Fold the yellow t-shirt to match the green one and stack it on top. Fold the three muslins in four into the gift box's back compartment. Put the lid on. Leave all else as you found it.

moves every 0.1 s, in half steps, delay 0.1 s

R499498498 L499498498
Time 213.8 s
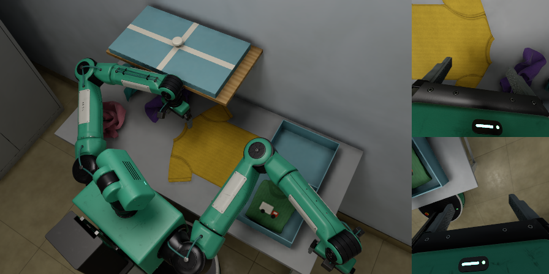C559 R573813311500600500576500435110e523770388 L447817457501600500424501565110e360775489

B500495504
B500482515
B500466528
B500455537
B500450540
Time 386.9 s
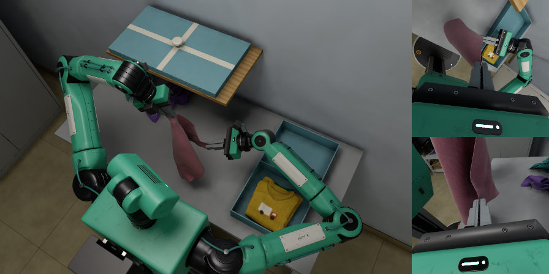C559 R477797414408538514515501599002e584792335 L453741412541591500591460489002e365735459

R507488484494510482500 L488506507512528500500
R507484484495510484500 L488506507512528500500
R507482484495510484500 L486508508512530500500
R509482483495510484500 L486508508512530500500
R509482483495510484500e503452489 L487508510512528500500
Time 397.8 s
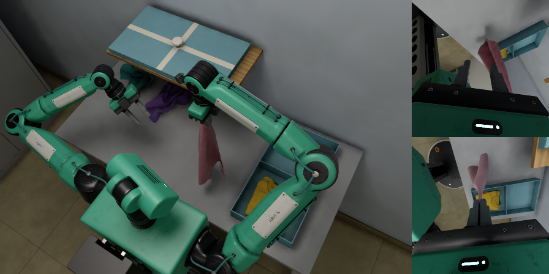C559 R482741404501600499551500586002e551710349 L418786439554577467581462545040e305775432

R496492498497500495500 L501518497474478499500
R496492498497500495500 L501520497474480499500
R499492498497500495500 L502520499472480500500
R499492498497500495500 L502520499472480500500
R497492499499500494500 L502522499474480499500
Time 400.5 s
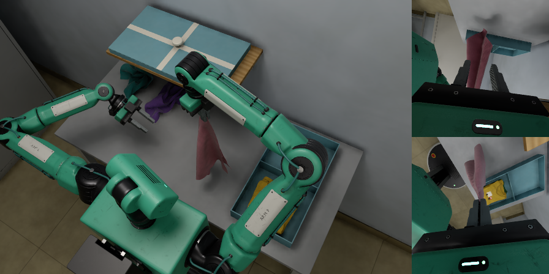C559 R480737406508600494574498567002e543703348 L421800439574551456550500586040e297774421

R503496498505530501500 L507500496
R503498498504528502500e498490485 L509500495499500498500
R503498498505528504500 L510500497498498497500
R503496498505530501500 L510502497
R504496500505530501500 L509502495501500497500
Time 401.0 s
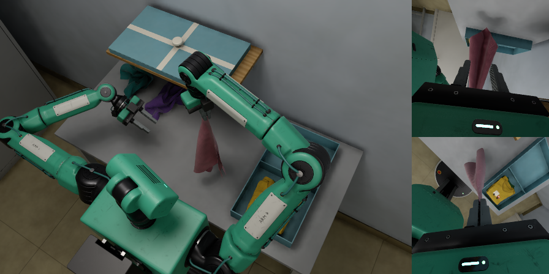C559 R481736406505600497589497545002e543701344 L423801439576549456550500587040e298775422

R503496501505530501500 L509500495500500496500
R503496498504528502500 L509500495
R503498498504528502500e494490485 L509500495499500498500
R504498500505530501500 L509500495499500498497
R502496499505530501500 L509500495
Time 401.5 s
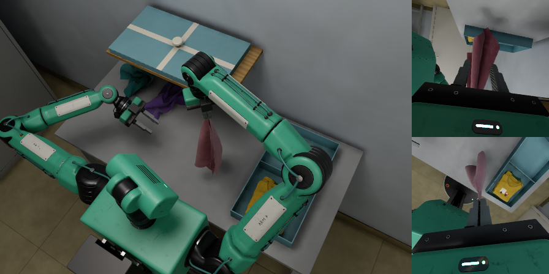C559 R482736407503600500598498518002e543699340 L426802439577546456550500587040e299775423

R502496499505528501500 L509502495499498498500
R504496500505528501500 L510502497498498497500
R504496500504530502500 L509500495
R503498498504530502500 L509500495499500498500
R503498498505530501500e493488483 L510500494499500498500
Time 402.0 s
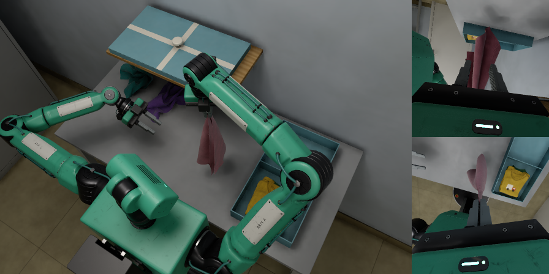C559 R482735408502600504600499490002e542697337 L428803438578544456549500587037e299776425

R504496500505528501500 L510502494498500497500
R503496498505528501500 L508502493
R504496500505530504500e502500496 L509500495499498498500
R504496500505530504500e509506504 L509500495499498498500
R504498500504528502500 L509502495
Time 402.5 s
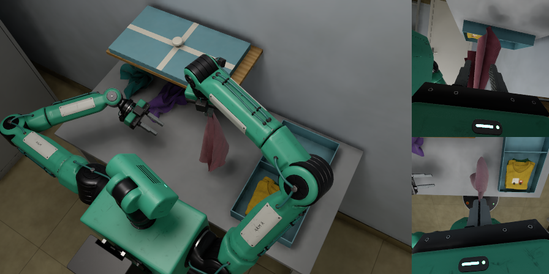C559 R483735408501600508593502463002e541694333 L430803438579542456548500587037e300777426

R503498498502528503500 L509502492501500497500
R501496497501530506500e506506503 L509502492500498496500
R502496499502530508500e515514510 L508500493498498497500
R504498500501528506500 L510500494
R506496499501528506500 L510502494499500498497
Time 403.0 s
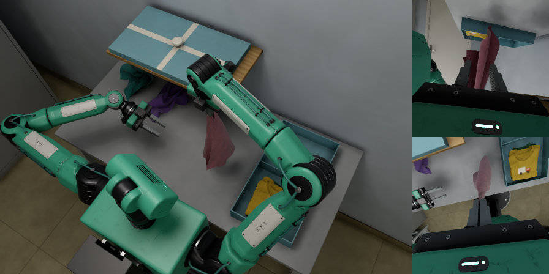C559 R484734409499599510579507439002e543696333 L432804437581539456547500588037e301777427

R503496498503528505500 L509502492499500498497
R501496497503530505500e507504500 L509500492499498498500
R502496499503530505500e512512509 L509500492500498496500
R504498500501528506500 L510502494
R504498500501528506500 L510502494499500498500
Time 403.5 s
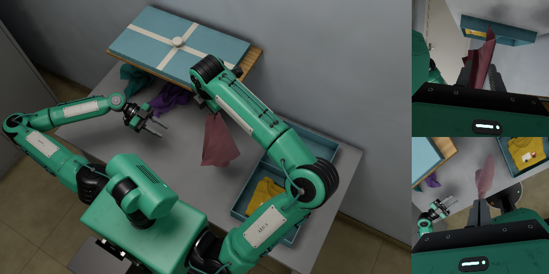C559 R484734410497599513559512421002e544696332 L435805435582537457547500588034e302778428

R503496498501530506500 L508502493499498498500
R501496497501528506500e506504499 L508502493499498498500
R502496499503528505500e513510506 L509502492499498498500
R505498501503530505500 L512502493498500497500
R504498500502530508500 L512502493
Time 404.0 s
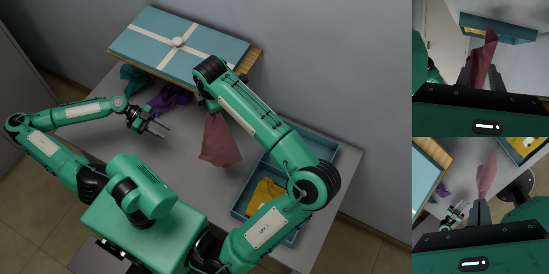C559 R485733410495599515536516408002e545697331 L437806434583535457546500589034e303779429

R503496498501528506500 L509502492499498498500
R502496496501528506500e503502498 L508500490499498498500
R502496499503528505500 L509500492
R504498500503528505500e506508503 L510502494501500497500
R504498500501530506500e512512509 L510502494500498496500
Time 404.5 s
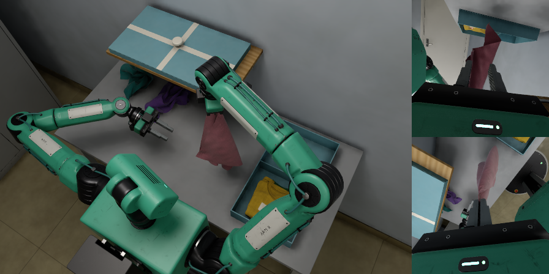C559 R486733411494598518508519402002e546697329 L440807433584532457545500589034e304780431

R504496500501530506500 L511502491498498497500
R504496500501528506500 L511502491
R503496498501528506500 L510502489499500498500
R503496498503528505500 L508502490
R502496499503526505500 L509502492499498498500
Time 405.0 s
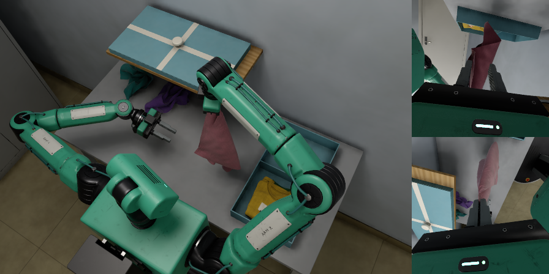C559 R487733412493598521481520404002e547697329 L443808432586529458544500590034e305782432

R502498499503522505500 L509500495
R503498498502516503500 L507500496499500498500
hold
hold
hold
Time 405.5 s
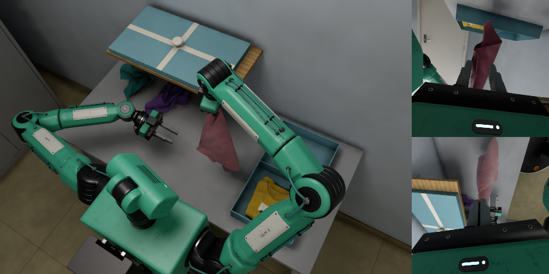C559 R487732412494597524464520409002e546696326 L444809431586528458544500590034e306783434

hold
hold
hold
R501498495
hold
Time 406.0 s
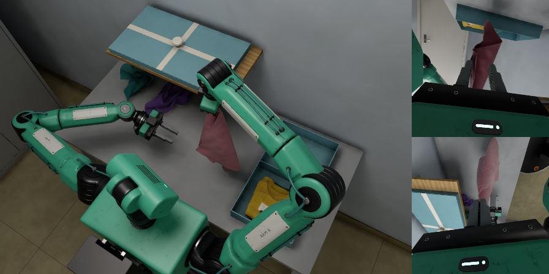C559 R487732412494597524464520409002e546696326 L444809431586528458544500590034e306783434

hold
hold
hold
hold
hold
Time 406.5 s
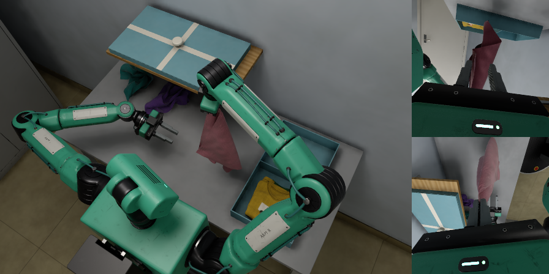C559 R487732412494597524464520409002e546696326 L444809431586528458544500590034e306783434

hold
hold
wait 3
L506498490501498497497
L512498481500498496496e507498508
L520498475498498497500
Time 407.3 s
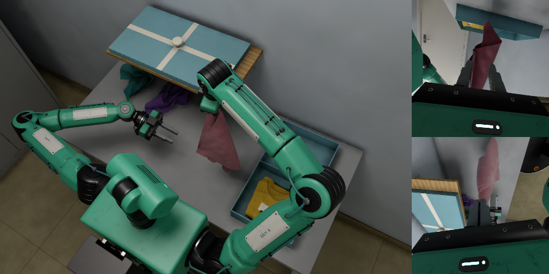C559 R487732412494597524464520409002e546696326 L445808430587527458543500590031e306783434

L527496470497496495500
L532498467497496495500
L532498467499496494497
L534498471498496492500
L537498472498496492500
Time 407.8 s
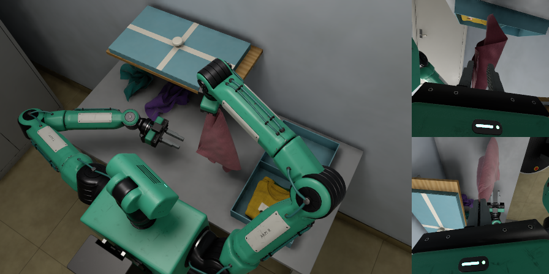C559 R487732412494597524464520409002e546696326 L452808423589522460541500591027e310785438

L538500473
L537500476499498498500
L540502477499498498500e542506536
L541504479
L538504482
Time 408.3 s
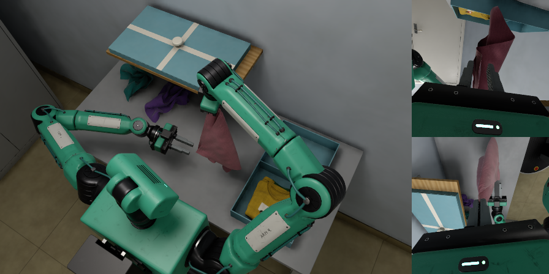C559 R487732412494597524464520409002e546696326 L462809417591517462538500592027e320789446

L537504483
L530504487
L521504492
L510502494
hold
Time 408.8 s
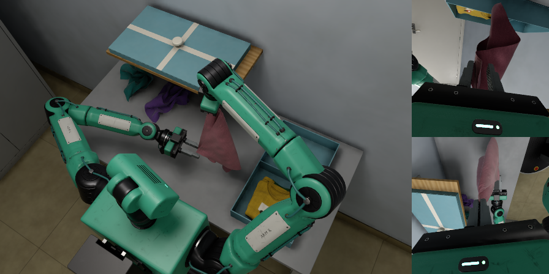C559 R487732412494597524464520409002e546696326 L470810414591517462538500592027e330789453

L501498497
hold
L501498497
hold
L501498497500500500489
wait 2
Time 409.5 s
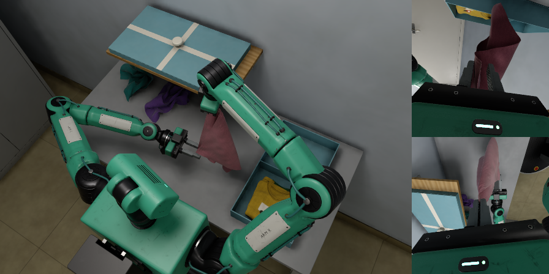C559 R487732412494597524464520409002e546696326 L471810413591517462538500592019e331789454

hold
L501498497500500500484
hold
hold
hold
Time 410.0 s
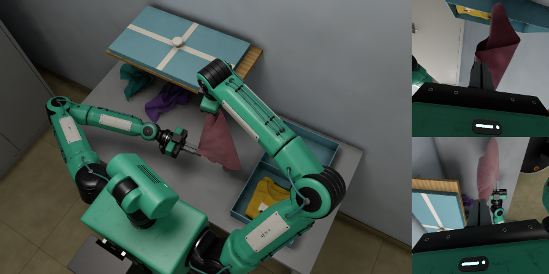C559 R487732412494597524464520409002e546696326 L471810413591517462538500592002e331789454

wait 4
R501502495499502503500 L493496500503502505500
R504504491500502504500 L486494504505502509500
R506506487501504506500 L478492510508504514500
R506508483501504509500 L473488513508504518500e483436494
R506510483501504509500 L469486514510506522500
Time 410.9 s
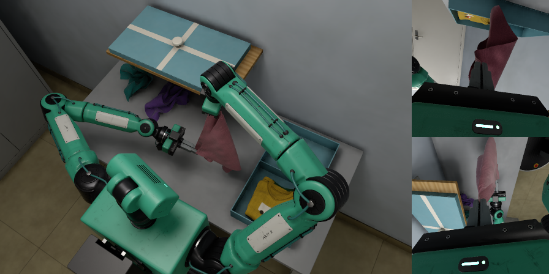C559 R488734411491597524461519410002e548697325 L467809416588526461540499591002e328782453

R507512484501504509500 L467484515511506523500
R507514484501506509500 L465482516511506523500
R507516484501504509500 L465480516511506523500
R507514484501504509500 L467478515510504522500
R508514482499502510500 L470476515510504522500
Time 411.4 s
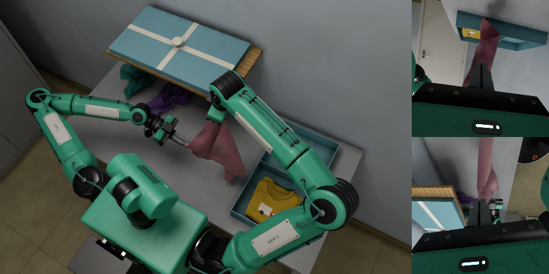C559 R490738407484595525457516411002e554701321 L458805420579547461545499589002e323769449

R508516482501502509500e520514483 L467472515511504523500e492470491
R507518484501502509500e519514482 L467468515513504522500e494468490
R507518484501502509500 L468466512512504521500
R507518484501502509500 L468466512510504522500
R507518484501502509500 L469464514510504522500
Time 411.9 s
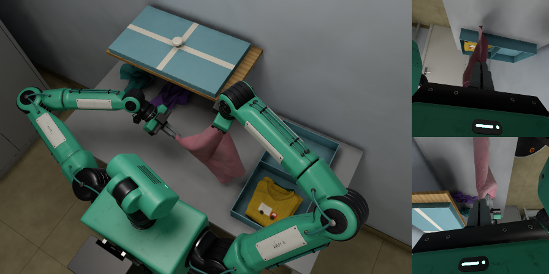C559 R491743404476594526454513412002e559705316 L449797425566566464548499588002e319762445

R505520485499502510500 L469464514513504522500
R505522485499502510500 L470464513513506522500
R505520485501500509500 L472462512512504521500
R505522485500500507500 L472462512512502521500
R505522488500502507500 L472462512513502522500
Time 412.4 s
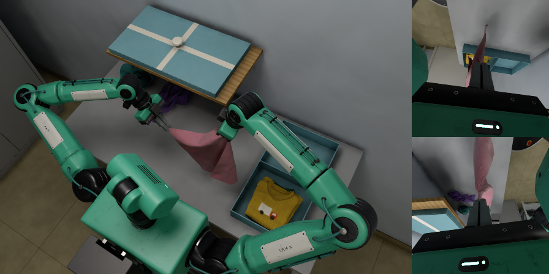C559 R493749400468591526452508413002e565710313 L441787429550582471551499586002e320756445

R505524488500502507500 L472462512513502522500e517462502
R505524488500502507500 L475462512513500522500e519458501
R505526488499502505500 L476462510513500522500e521458500
R505526488499502505500 L476460510513500522500
R503528489498502508500 L476458510513500522500
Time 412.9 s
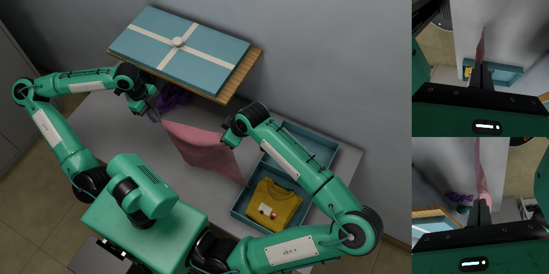C559 R494756398463589526450505414002e569715310 L433777433531593481552500586002e324746445

R503528489498502508500e514518492 L476458510513500522500
R504526491500500507500e511514491 L478460510512500521500
R504524491500500504500e512516493 L481462507511500519500
R502520492500502504500 L484470505509500516500
R500516493499502503500 L489478504507502512500
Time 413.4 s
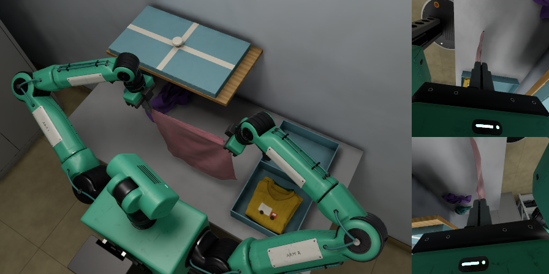C559 R495763396458587525449501414002e573720308 L428767436513599492551500586002e330736444

L494486501504502507500
hold
R501498497
hold
hold
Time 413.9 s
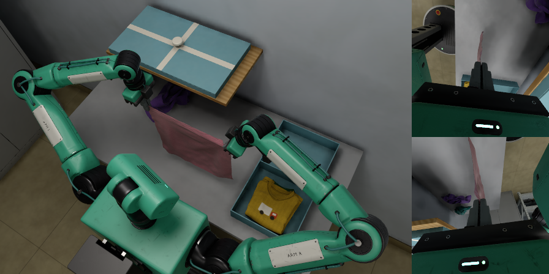C559 R495765396457586526449500414002e574722307 L427765437509599494552500586002e332733444

hold
hold
hold
hold
hold
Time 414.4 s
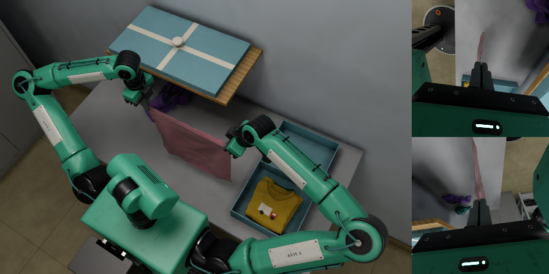C559 R495765396457586526449500414002e574722307 L427765437509599494552500586002e332733444

hold
hold
hold
hold
hold
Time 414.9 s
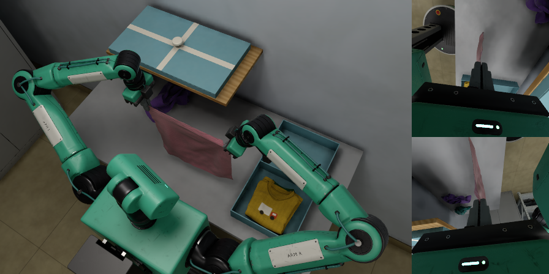C559 R495765396457586526449500414002e574722307 L427765437509599494552500586002e332733444

hold
hold
hold
hold
hold
